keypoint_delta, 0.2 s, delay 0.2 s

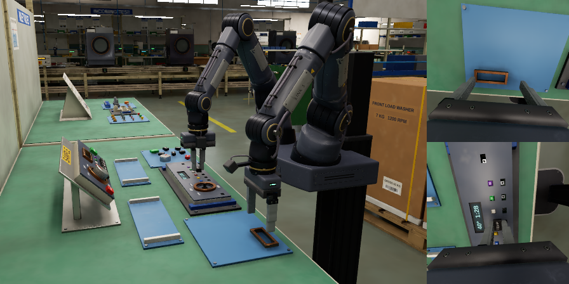R -50 418 1308, 0 100 0, 94 0 33, 17. L 120 423 913, 0 100 0, -33 0 94, 100. Base. Camera 1302, 0 24 97, 100 -1 0

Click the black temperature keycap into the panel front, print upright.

R539503444508501501493500495 L509515482501501500501500500 B500500500
